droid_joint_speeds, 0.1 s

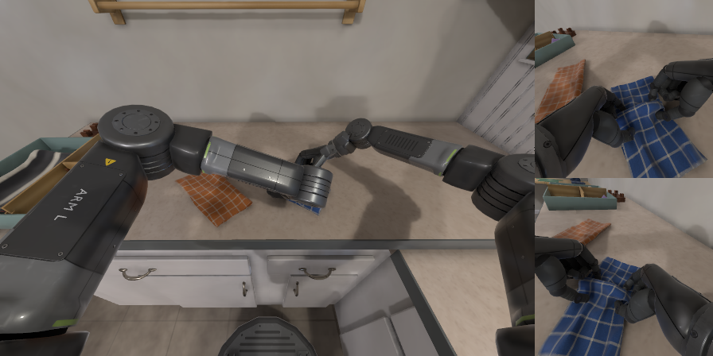R joints 93 40 -100 75 134 -54 -22, 527 -117 12, -37 32 -87, 65 76 0, 6, tips 18 32 122, 17 61 123, 7 44 72, -10 40 63, -21 39 57. L joints 102 0 -106 99 59 -95 161, 472 -71 14, 34 -29 -90, -64 -77 0, 21, tips 16 -23 124, 16 -73 125, 6 -43 74, -10 -40 66, -21 -39 59. Torso joints 306. Base. Head 0 42. Camera 90 -2 435, 72 0 -69, 0 -100 0

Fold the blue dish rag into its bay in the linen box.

[0.00, 0.00, 0.00, 0.01, 0.00, 0.01, 0.01, 1.00, 0.000, 0.000, 0.000, 0.000, 0.000, 0.000, 0.000, 0.000, -0.014, 0.000, 0.000, -0.013, 0.005, 0.000, -0.023, 0.00, 0.00, 0.00, 0.01, 0.00, 0.00, 0.01, 1.00, -0.001, -0.028, -0.007, 0.003, 0.025, -0.012, 0.000, 0.000, 0.000, 0.000, 0.000, 0.000, 0.000, 0.000, 0.000, 0.001, 0.000, 0.000, 0.00, 0.00, 0.00]
